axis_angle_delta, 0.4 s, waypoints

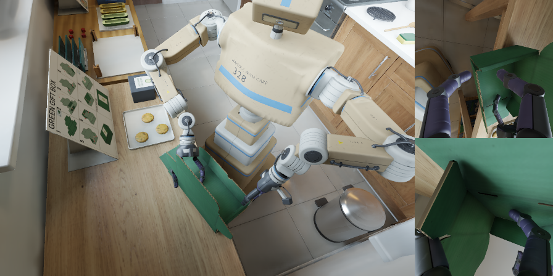R 511 40 780, 57 60 -56, -81 51 -28, 85, tips 0 -51 146, 0 51 147. L 433 259 845, 35 -16 -92, 89 -24 38, 43, tips 0 30 146, 0 -29 146. Base. Camera 778 284 1608, -47 -33 -82, -65 76 7

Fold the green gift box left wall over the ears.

right position: -0.2 0.0 -0.9; rotation: -0.71 -0.06 0.70 0.9; gripper: 8.9; thumb: 0.0 0.3 0.0; index: 0.0 0.7 0.0
left position: 0.4 -0.5 -1.4; rotation: -0.36 -0.76 0.54 20.9; gripper: 4.3; index: 0.0 -0.1 -0.1
base: 0.0 0.0 0.0
